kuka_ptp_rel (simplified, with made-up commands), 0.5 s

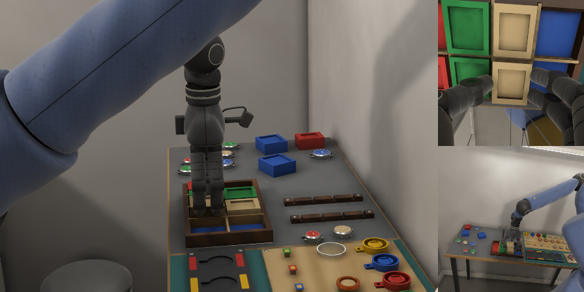R joints 133 32 -120 131 -61 24 -49, 563 -105 54, 0 2 -100, -57 -82 -2, 44, tips 0 -34 176, 15 33 178, -15 32 178. Torso joints 415. Base. Camera -156 -1076 550, 58 75 -32, 78 -62 -5

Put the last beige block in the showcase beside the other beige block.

PTP_REL {A1 0.02, A2 0.01, A3 0.02, A4 0.10, A5 0.00, A6 -0.19, A7 0.07}
GRIP(51.4)
SET_thumb({thumb_x 0.0, thumb_y -13.6, thumb_z 2.6})
SET_index({index_x 0.0, index_y 11.9, index_z 1.9})
SET_middle({middle_x 0.0, middle_y 12.9, middle_z 2.1})
